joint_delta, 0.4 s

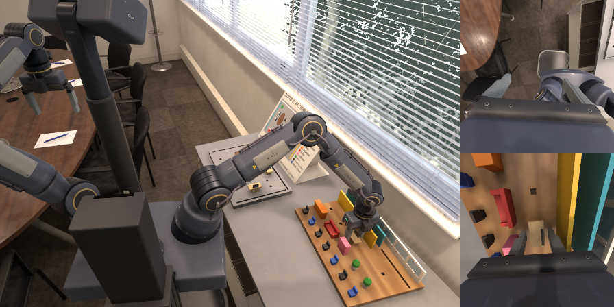R joints 73 44 -32 75 32 48 -120, 49 -715 53, 0 0 -100, 15 -99 0, 44. L joints -35 -13 -12 90 -22 110 17, 277 269 514, 0 0 -100, 0 -100 0, 110. Torso joints 544. Base. Camera -568 -225 958, 79 -5 -62, -8 -100 -2

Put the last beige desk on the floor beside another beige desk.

R504510505497503492498500
